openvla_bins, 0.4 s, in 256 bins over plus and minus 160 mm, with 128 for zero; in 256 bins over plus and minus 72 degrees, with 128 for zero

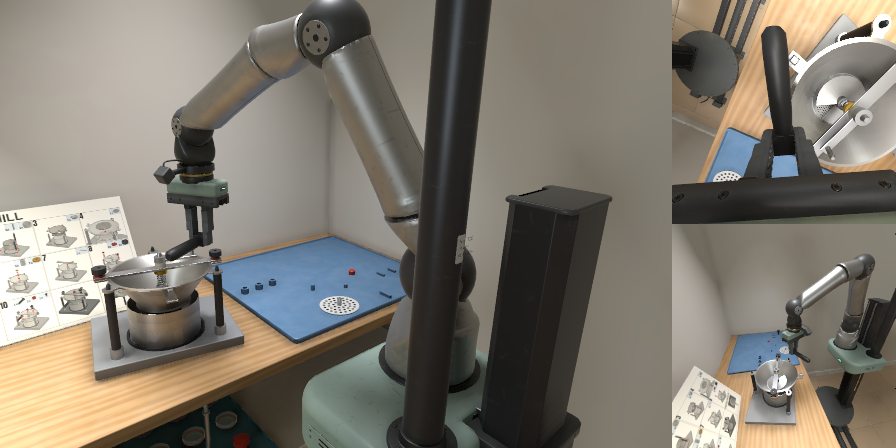R -274 28 922, -2 96 29, -95 -11 28, 21. Base. Camera 567, 2 -96 -29

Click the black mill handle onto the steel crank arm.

109 146 102 129 84 115 0 128 128 128
